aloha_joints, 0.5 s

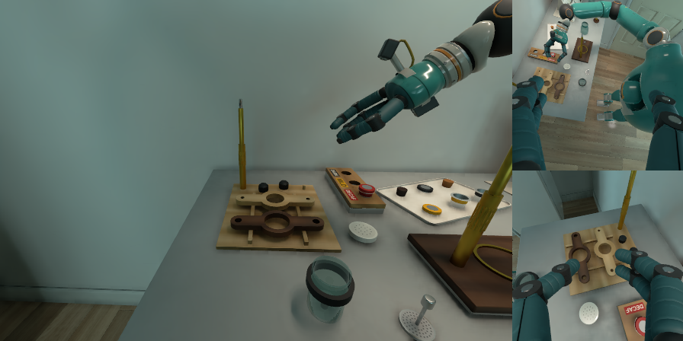R joints 51 70 -33 93 111 -57 42, 546 -228 963, 30 70 -64, 92 -39 1, 44, tips 0 -31 146, 12 30 147, -12 30 147. L joints 112 55 -29 77 -49 107 -101, 380 85 1381, -16 -67 -72, -98 5 17, 126, tips 0 75 145, 12 -74 147, -12 -74 147. Torso joints 469. Base. Head -9 24. Camera 199 -14 1053, 90 -14 -41, -15 -99 0
[1.949, 0.955, -0.501, 1.343, -0.852, 1.863, -1.757, 1.00, 0.000, 0.075, 0.145, 0.012, -0.074, 0.147, -0.012, -0.074, 0.147, 0.883, 1.216, -0.579, 1.626, 1.945, -0.998, 0.733, 0.35, 0.000, -0.031, 0.146, 0.012, 0.030, 0.147, -0.012, 0.030, 0.147, 0.469, 0.000, 0.000, 0.000, -0.150, 0.419]

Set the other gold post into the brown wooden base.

[1.949, 0.955, -0.501, 1.342, -0.853, 1.863, -1.757, 1.00, 0.000, 0.075, 0.145, 0.012, -0.074, 0.147, -0.012, -0.074, 0.147, 0.847, 1.218, -0.698, 2.019, 1.280, -0.599, 1.588, 0.35, 0.000, -0.032, 0.146, 0.012, 0.030, 0.147, -0.012, 0.030, 0.147, 0.469, 0.000, 0.000, 0.000, -0.150, 0.420]
